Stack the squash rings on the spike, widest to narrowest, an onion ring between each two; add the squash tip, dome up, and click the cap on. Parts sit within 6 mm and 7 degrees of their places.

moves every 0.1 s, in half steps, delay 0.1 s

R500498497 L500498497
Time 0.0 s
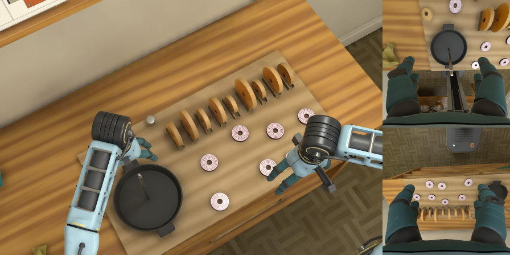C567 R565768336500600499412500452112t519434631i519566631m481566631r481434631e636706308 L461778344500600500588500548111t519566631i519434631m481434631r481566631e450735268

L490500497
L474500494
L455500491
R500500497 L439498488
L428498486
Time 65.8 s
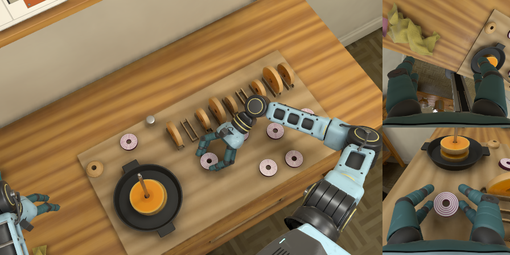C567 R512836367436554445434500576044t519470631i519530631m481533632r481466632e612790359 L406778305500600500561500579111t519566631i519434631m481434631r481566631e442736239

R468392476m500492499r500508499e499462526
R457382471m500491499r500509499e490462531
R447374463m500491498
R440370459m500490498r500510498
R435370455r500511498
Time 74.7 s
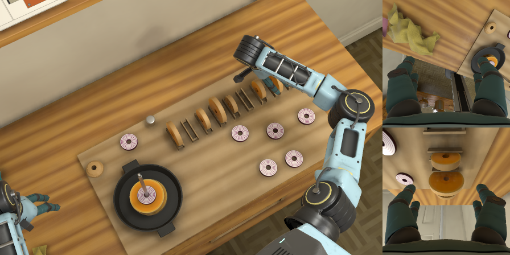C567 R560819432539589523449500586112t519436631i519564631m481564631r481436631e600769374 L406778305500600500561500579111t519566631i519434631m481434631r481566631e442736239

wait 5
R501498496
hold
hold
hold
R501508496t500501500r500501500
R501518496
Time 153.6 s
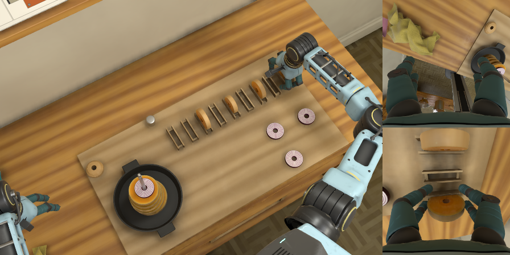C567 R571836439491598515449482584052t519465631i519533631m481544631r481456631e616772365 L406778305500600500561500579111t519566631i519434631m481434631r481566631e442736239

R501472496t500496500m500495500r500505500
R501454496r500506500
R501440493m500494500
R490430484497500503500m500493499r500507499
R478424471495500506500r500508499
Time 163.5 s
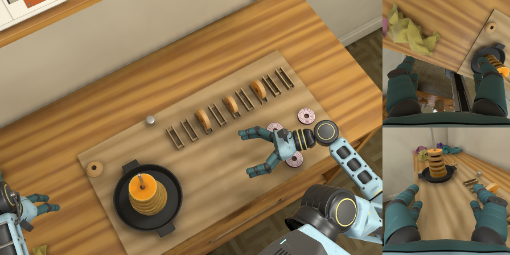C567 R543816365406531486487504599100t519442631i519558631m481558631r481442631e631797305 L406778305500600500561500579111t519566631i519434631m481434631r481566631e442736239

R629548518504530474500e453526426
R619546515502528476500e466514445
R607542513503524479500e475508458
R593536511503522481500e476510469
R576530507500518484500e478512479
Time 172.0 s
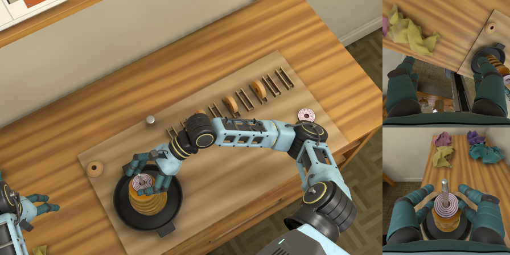C567 R467800338428553456448501585044t519470631i519530631m481532631r481468631e579797366 L406778305500600500561500579111t519566631i519434631m481434631r481566631e442736239

R501518498
hold
Rm500474493
Rr500525493
Rr500526493
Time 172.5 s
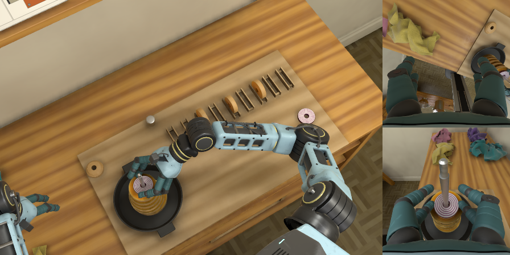C567 R467805338428553456448501586044t519470631i519530631m481532631r481468631e580799365 L406778305500600500561500579111t519566631i519434631m481434631r481566631e442736239

hold
Rt500494500i500507500m500479494r500520495
R501500498t500482500i500519500m500492499r500507499
Rt500479500i500521500m500499501r500500501
Rm500503501r500496501
Rm500506501r500493501
R504498498i500504500m500509501r500491501
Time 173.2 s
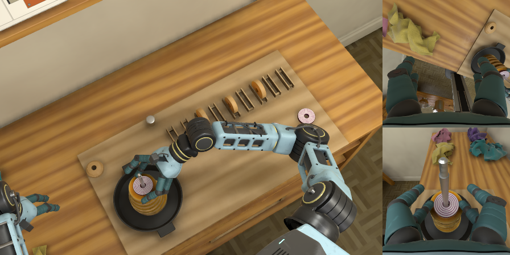C567 R466805338428553456448501586082t519450631i519548631m481534632r481466632e580799365 L406778305500600500561500579111t519566631i519434631m481434631r481566631e442736239

R506498500m500513500r500487500
R510496503m500513499r500488499
R518496507m500510498r500490498
R531492516
R545486525m500504499
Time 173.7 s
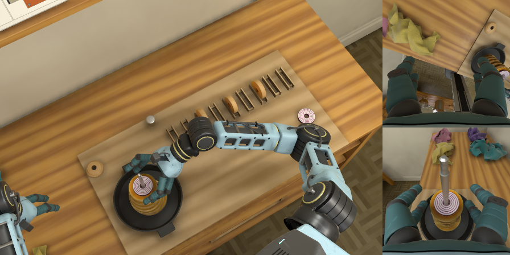C567 R468805338428553456448501586088t519448631i519552631m481548632r481451632e581798365 L406778305500600500561500579111t519566631i519434631m481434631r481566631e442736239

R562478535m500502500
R574474542501500498500
R579478552504500493500
R576484559509500487500
R569496567514500478500
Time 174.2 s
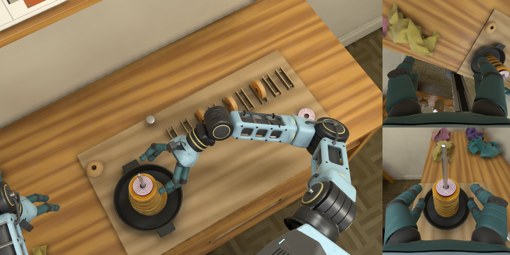C567 R479801346428554456449501586088t519448631i519552631m481552631r481448631e593793367 L406778305500600500561500579111t519566631i519434631m481434631r481566631e442736239

R563504575518498470500
R556514579521498463500
R551520585525500458500
R547528587525500455500
R542534589527500452500
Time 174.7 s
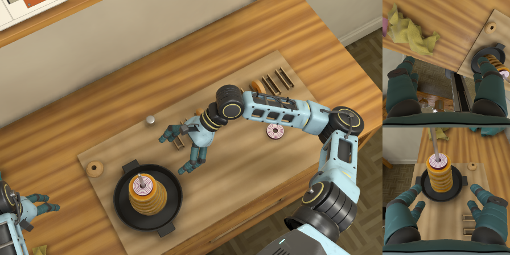C567 R491803361440571463448500586088t519448631i519552631m481552631r481448631e598784370 L406778305500600500561500579111t519566631i519434631m481434631r481566631e442736239

R537538589527500452500
R534540590530500452500
R531542587530500452500
R528542584530502452500
R525542579530502452500
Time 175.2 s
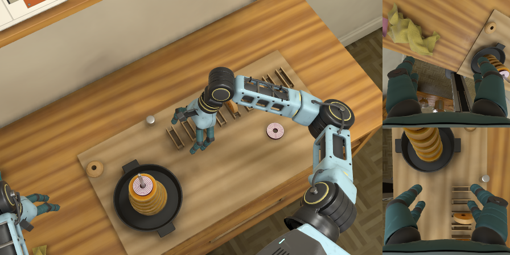C567 R499811379465591478448501585088t519448631i519552631m481552631r481448631e590781374 L406778305500600500561500579111t519566631i519434631m481434631r481566631e442736239

R519540574529500454500
R515538565528500455500
R514534557527500460500
R512528547523500467500
R510520538521500473500
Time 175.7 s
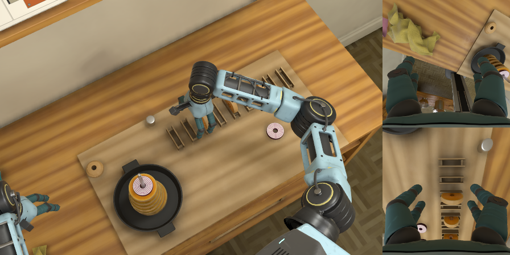C567 R503820394493600495448501585088t519448631i519552631m481552631r481448631e579780375 L406778305500600500561500579111t519566631i519434631m481434631r481566631e442736239

R506512524513500482500
hold
R500502503504500495500
hold
hold
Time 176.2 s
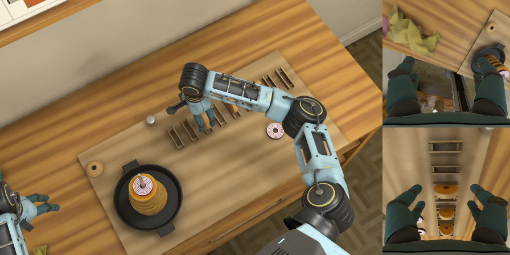C567 R504823399505600503448500585088t519448631i519552631m481552631r481448631e574780375 L406778305500600500561500579111t519566631i519434631m481434631r481566631e442736239

hold
R503510497t500503500i500496500m500497500r500504500
R503524497t500506501i500490501m500491501r500510501
R503544497t500502500i500497500m500497500r500504500
R503558497t500498500i500502500m500501500r500498500
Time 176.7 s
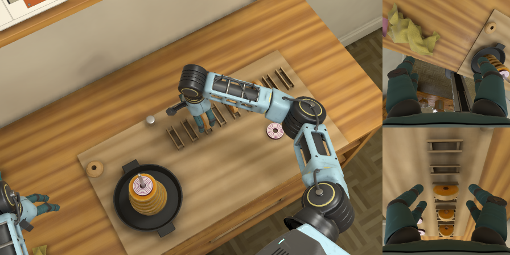C567 R504825399506600504448500586080t519452632i519547632m481548632r481453631e574781375 L406778305500600500561500579111t519566631i519434631m481434631r481566631e442736239

R503562497
R503558497
R501546498
R500532497
hold
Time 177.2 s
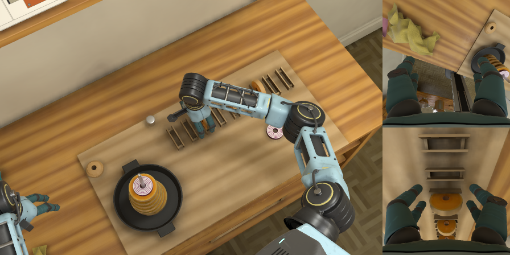C567 R504836399506600503448500586086t519449631i519551631m481550632r481450631e574784374 L406778305500600500561500579111t519566631i519434631m481434631r481566631e442736239

R503508497
hold
hold
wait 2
Rt500511500i500489500m500489500r500512500
R500496497
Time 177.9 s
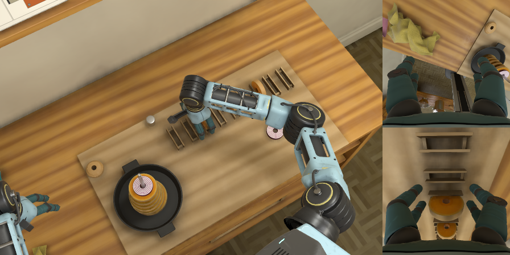C567 R504838399506600504448500586086t519449631i519551631m481550632r481450631e574785373 L406778305500600500561500579111t519566631i519434631m481434631r481566631e442736239

Rt500511500i500489500m500490500
R500498497t500501500i500497500m500498500r500503500
R501498498t500504500i500492500m500490500r500510500
Rt500509499i500484498m500481498r500519498
Rt500513498i500480497m500477497r500524497
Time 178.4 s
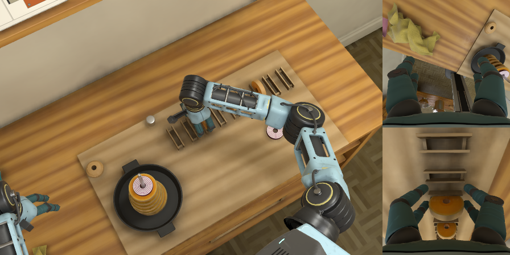C567 R504838399506600504448500586064t519460631i519539632m481542632r481458631e574785373 L406778305500600500561500579111t519566631i519434631m481434631r481566631e442736239

Rt500508499i500486498m500479497r500522497
Rt500494501i500510501m500497500r500503500
R501494498t500491501m500496499
R501484498
R500472497m500494499r500505500
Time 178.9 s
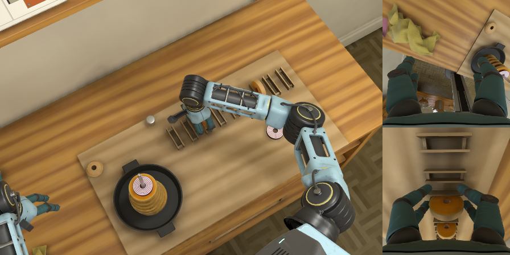C567 R504837399506600503448500586051t519464631i519531631m481542631r481459631e574785373 L406778305500600500561500579111t519566631i519434631m481434631r481566631e442736239

R500456497m500493500
R501442496r500506500
R498428490496500507500m500492500r500507499
R493420484490500515500m500491500r500508499e508476509
R487414473482498524500
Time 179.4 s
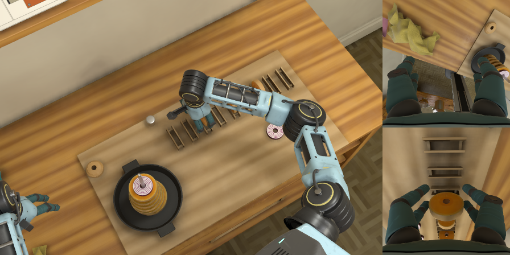C567 R504829399505600503448500586060t519462631i519538631m481542631r481458631e575783374 L406778305500600500561500579111t519566631i519434631m481434631r481566631e442736239

R482408463477496530500m500490499r500509499
R476406454474496536500r500510499
R470404446471494541500m500489499
R465402439469494542500r500511500
R462402433468494544500m500488499
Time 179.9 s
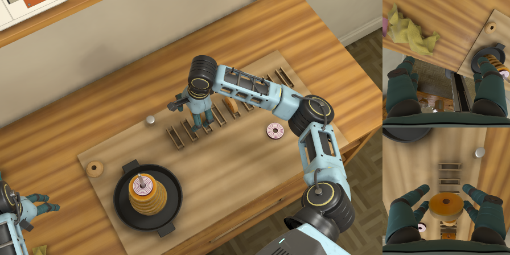C567 R500812391485598489446501584060t519462631i519538631m481541631r481459631e579779376 L406778305500600500561500579111t519566631i519434631m481434631r481566631e442736238

R459404428468496544500r500512500
R456406423467496545500m500487499
R453408420467494545500r500513499
R452412417467494545500m500486499r500514499
R452416414467494545500
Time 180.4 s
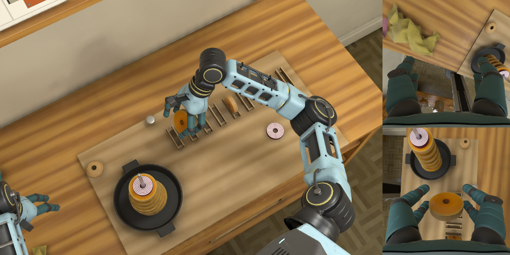C567 R491793378458585469443502582060t519462631i519538631m481541631r481459631e580780375 L406778305500600500561500579111t519566631i519434631m481434631r481566631e442736239

R451422413465494544500m500485499r500515499
R452430414467494545500
R452438414467494545500m500484499r500516499
R454448419467496545500e488544477
R457458421467496545500r500517499
